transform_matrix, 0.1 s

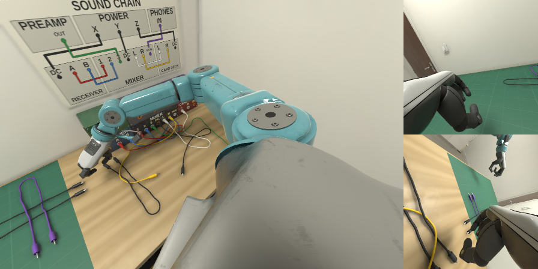R 549 -209 64, 37 -5 -93, 13 99 0, 11, tips 17 28 107, 17 66 107, 6 43 74. L 525 242 119, 38 -28 -88, -90 -32 -29, 12, tips 17 -28 107, 17 -66 108, 6 -44 74. Base. Head -68 45. Camera 112 -75 510, 26 -66 -71, -93 -37 0
right matrix: -0.919 0.126 0.373 0.549 0.115 0.992 -0.050 -0.209 -0.376 -0.003 -0.927 0.064; gripper: 0.011; thumb: 0.017 0.028 0.107; index: 0.017 0.066 0.107; middle: 0.006 0.043 0.074
left matrix: 0.199 -0.903 0.382 0.525 -0.905 -0.318 -0.282 0.242 0.376 -0.290 -0.880 0.119; gripper: 0.012; thumb: 0.017 -0.028 0.107; index: 0.017 -0.066 0.108; middle: 0.006 -0.044 0.074
base: 0.000 0.000 0.000
head: -1.187 0.785

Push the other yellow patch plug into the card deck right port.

right matrix: -0.968 -0.036 0.249 0.527 -0.055 0.996 -0.070 -0.214 -0.245 -0.081 -0.966 0.058; thumb: 0.017 0.029 0.107; index: 0.017 0.066 0.108
left matrix: 0.198 -0.903 0.382 0.525 -0.905 -0.318 -0.282 0.242 0.376 -0.290 -0.880 0.119
